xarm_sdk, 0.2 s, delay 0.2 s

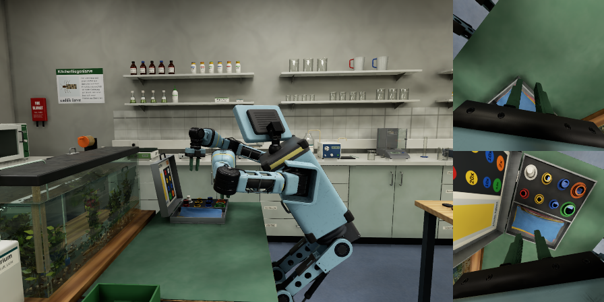R 597 -129 274, 9 3 -100, -85 -52 -10, 25. L 401 97 175, 1 -1 -100, 81 58 0, 25. Base. Camera 304 1541 579, 6 -99 -12, -100 -6 -1
right.set_servo_cartesian([596.9, -128.9, 274.2, -174.4, -1.2, -58.5])
right.set_gripper_position(191)
left.set_servo_cartesian([400.5, 97.2, 174.9, 179.9, 0.9, 125.7])
left.set_gripper_position(191)
base.move(0.0, 0.0, 0.0)

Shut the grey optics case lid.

right.set_servo_cartesian([628.1, -132.9, 320.9, -164.1, -2.1, -69.7])
left.set_servo_cartesian([388.3, 141.5, 178.7, 179.9, 0.3, 113.1])
base.move(0.0, 0.2, 0.0)
